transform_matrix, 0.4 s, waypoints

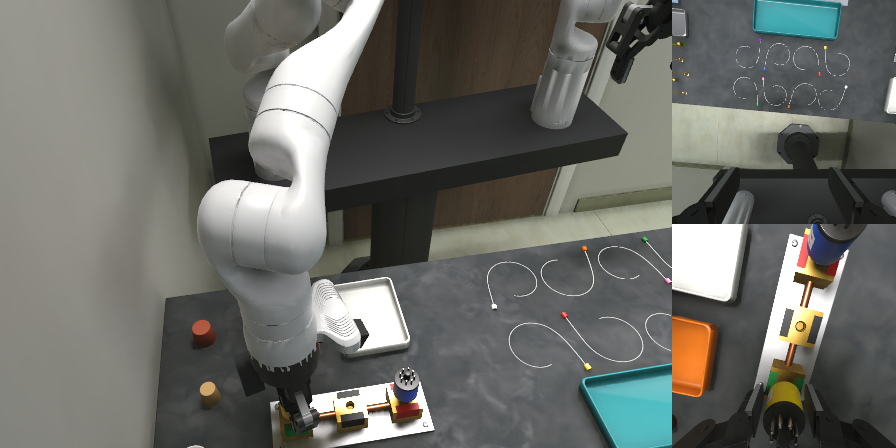R 655 -401 70, 0 0 -100, 99 15 0, 43. L 441 152 320, 0 0 -100, 0 -100 0, 85. Camera 974 -413 691, -69 16 -71, 25 97 -2
right matrix: -0.154 0.988 -0.004 0.655 0.988 0.154 0.001 -0.401 0.001 -0.003 -1.000 0.070; gripper: 0.043
left matrix: 1.000 0.000 0.001 0.441 0.000 -1.000 -0.001 0.152 0.001 0.001 -1.000 0.320; gripper: 0.085

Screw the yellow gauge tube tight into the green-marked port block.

right matrix: -0.493 0.870 0.004 0.655 0.870 0.493 -0.001 -0.401 -0.003 0.003 -1.000 0.070
